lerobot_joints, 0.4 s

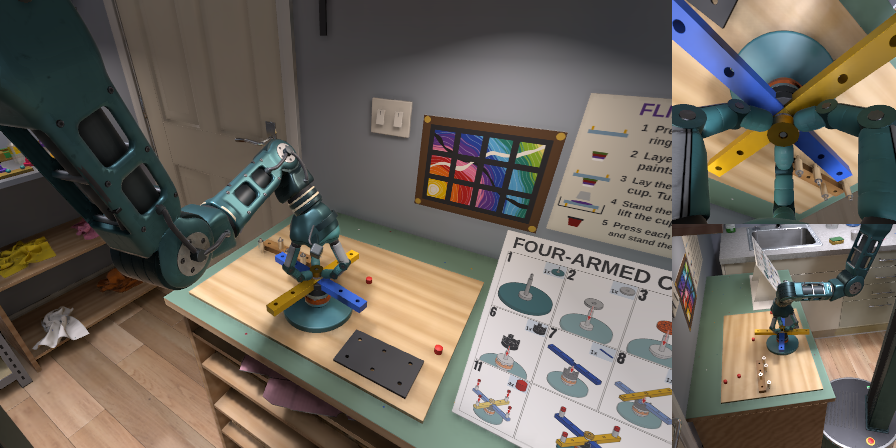R joints -32 10 91 -41 -100 -96, 419 124 97, 0 -1 -100, -49 87 -1, 25, tips 0 -20 136, 16 9 136, -20 11 136. Torso joints 827. Base. Camera 115 -361 547, 51 70 -50, 80 -59 -1
{"j1.pos": -31.6, "j2.pos": 10.1, "j3.pos": 90.9, "j4.pos": -41.0, "j5.pos": -99.8, "j6.pos": -95.6, "grip.pos": 17, "thumb_x.pos": 0.0, "thumb_y.pos": -20.3, "thumb_z.pos": 135.5, "index_x.pos": 16.2, "index_y.pos": 9.4, "index_z.pos": 136.2, "middle_x.pos": -19.7, "middle_y.pos": 11.4, "middle_z.pos": 136.2, "t1.pos": 826.9, "forward.pos": 0.0, "left.pos": 0.0, "turn_left.pos": 0.0}

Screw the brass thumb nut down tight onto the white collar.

{"j1.pos": -31.5, "j2.pos": 10.3, "j3.pos": 90.6, "j4.pos": -40.9, "j5.pos": -100.0, "j6.pos": -95.4, "grip.pos": 24, "thumb_x.pos": 0.0, "thumb_y.pos": -25.7, "thumb_z.pos": 135.2, "index_x.pos": 22.7, "index_y.pos": 13.2, "index_z.pos": 135.1, "middle_x.pos": -22.9, "middle_y.pos": 13.5, "middle_z.pos": 135.2, "t1.pos": 826.8, "forward.pos": 0.0, "left.pos": 0.0, "turn_left.pos": 0.0}
